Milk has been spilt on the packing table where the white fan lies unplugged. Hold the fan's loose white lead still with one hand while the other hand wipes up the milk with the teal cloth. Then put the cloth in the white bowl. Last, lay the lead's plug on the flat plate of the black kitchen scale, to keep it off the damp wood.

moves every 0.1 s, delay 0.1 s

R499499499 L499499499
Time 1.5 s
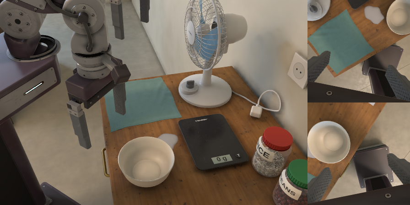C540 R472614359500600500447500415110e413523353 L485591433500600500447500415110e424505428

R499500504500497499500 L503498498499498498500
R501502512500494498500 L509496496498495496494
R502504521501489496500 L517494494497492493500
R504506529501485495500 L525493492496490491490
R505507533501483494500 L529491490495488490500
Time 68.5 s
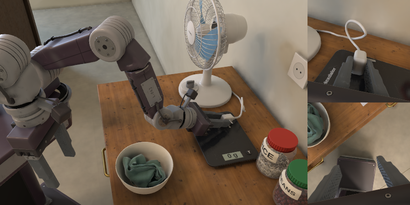C540 R450628342514599497480500402071e378548347 L560668422583541537539504408023e474584406

L500497501500495500500
L502497502501489500500
L502497503501485500500
L501498503501483500500
L501498504501483500500
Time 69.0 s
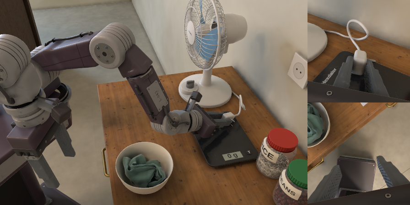C540 R450628342514599497480500402071e378548347 L561668423576541550554505416023e475587403

L501499503501484501500
L501500503501487501500
L500501502501491500500
L499501501501495500500
L499501500
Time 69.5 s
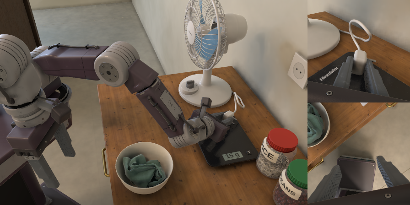C540 R450628342514599497480500402071e378548347 L562668425561541567572507431023e477597398

hold
hold
hold
L499500500499500500510
L499500500499500500504
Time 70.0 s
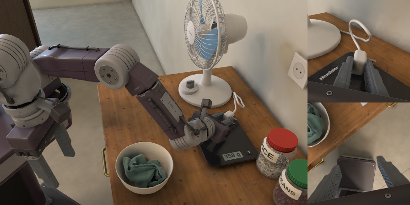C540 R450628342514599498480500402071e378548347 L562668425561540568572507431023e477599398

hold
hold
L498498501
L498498501500500500505
hold
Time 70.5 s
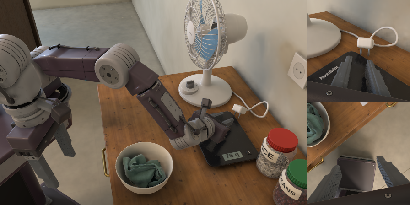C540 R450628342514599497480500402071e378548347 L562669425561541568572507431027e477598398

hold
hold
L499499500500500500506
hold
L499499500500500500507
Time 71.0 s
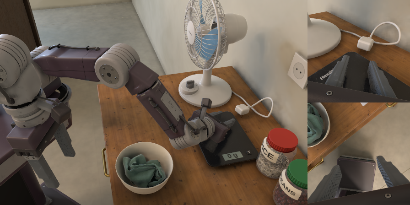C540 R450628342514599498480500402071e378548347 L562669425561541568572507431038e477598398

hold
L499499500500500500507
hold
hold
hold
L497489500501500500500
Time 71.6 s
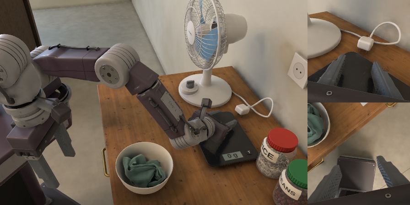C540 R450628342514599498480500402071e378548347 L562669425561541568572507431052e477598398

L494479502503500500503
L487469509507499499500
L481465518510499499505
L477464526513498499500
L475468530516499502500
